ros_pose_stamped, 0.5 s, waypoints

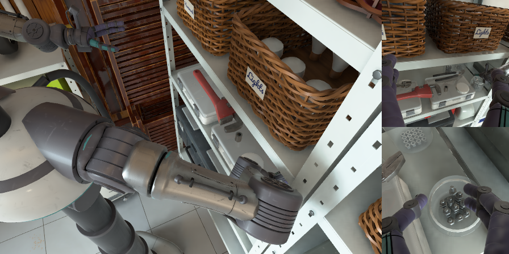R 237 -491 119, 30 -72 -63, -92 -39 0, 34, tips 0 -23 96, 8 22 97, -8 23 97. L 306 -6 446, 39 -92 -7, -92 -40 4, 83, tips 0 50 96, 8 -49 97, -8 -49 97. Camera -135 -371 801, 56 24 -79, 36 -93 -3
right_pose: {position: {x: 0.2367, y: -0.4914, z: 0.1186}, orientation: {x: 0.752, y: -0.499, z: 0.359, w: 0.238}}
right_gripper: {position: 0.0338}
right_thumb: {thumb_x: 0.0000, thumb_y: -0.0227, thumb_z: 0.0959}
right_index: {index_x: 0.0076, index_y: 0.0220, index_z: 0.0970}
right_middle: {middle_x: -0.0076, middle_y: 0.0227, middle_z: 0.0971}
left_pose: {position: {x: 0.3057, y: -0.0057, z: 0.4459}, orientation: {x: 0.618, y: -0.391, z: 0.562, w: 0.386}}
left_gripper: {position: 0.0832}
left_thumb: {thumb_x: 0.0000, thumb_y: 0.0500, thumb_z: 0.0960}
left_index: {index_x: 0.0076, index_y: -0.0494, index_z: 0.0967}
left_middle: {middle_x: -0.0076, middle_y: -0.0494, middle_z: 0.0967}

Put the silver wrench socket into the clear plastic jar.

right_pose: {position: {x: 0.2937, y: -0.4129, z: 0.1189}, orientation: {x: 0.862, y: -0.275, z: 0.405, w: 0.131}}
right_gripper: {position: 0.0358}
right_thumb: {thumb_x: 0.0000, thumb_y: -0.0240, thumb_z: 0.0958}
right_index: {index_x: 0.0076, index_y: 0.0234, index_z: 0.0969}
right_middle: {middle_x: -0.0076, middle_y: 0.0240, middle_z: 0.0971}
left_pose: {position: {x: 0.3060, y: -0.0057, z: 0.4458}, orientation: {x: 0.618, y: -0.391, z: 0.562, w: 0.386}}
